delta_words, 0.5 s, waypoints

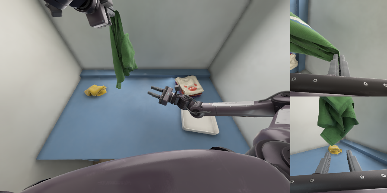R 38 463 390, -89 1 45, 45 0 89, 38. L -123 97 445, 15 42 90, -20 -88 44, 3. Base. Camera 689, 0 80 59, 100 0 0

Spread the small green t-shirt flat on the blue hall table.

R left 19 up 7 away 10 tipaway 3 ccw 4 tipleft 7 close 4 L left 10 up 5 near 13 cw 10 open 1 B500500500
